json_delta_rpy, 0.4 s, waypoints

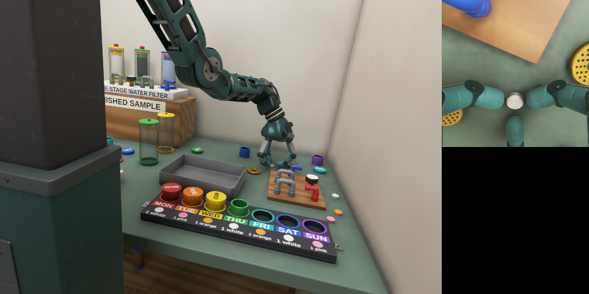R 472 -313 9, 0 0 -100, 11 99 0, 26, tips 0 -22 137, 19 11 137, -18 11 137. Base. Camera -343 -299 317, 93 18 -31, 22 -97 9

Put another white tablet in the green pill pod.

{"arm": {"position": {"x": 0.3, "y": 0.0, "z": -8.1}, "grip": 0.09, "thumb": {"thumb_x": 0.0, "thumb_y": 6.0, "thumb_z": 0.0}, "index": {"index_x": -6.1, "index_y": -3.6, "index_z": 0.1}, "middle": {"middle_x": 6.1, "middle_y": -3.6, "middle_z": 0.1}}}
